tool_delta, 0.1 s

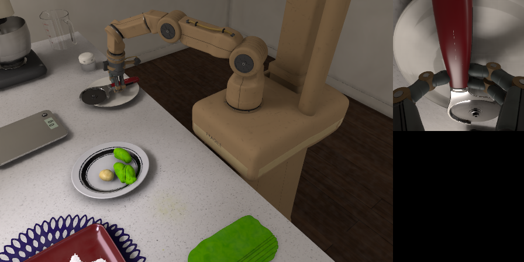R -301 630 974, -21 97 11, 51 20 -84, 17, tips 0 -16 108, 10 16 108, -10 16 109. Camera 654, 0 66 75, 100 0 0

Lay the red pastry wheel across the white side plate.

R500500500500500500486t500512492i500492498m500488494
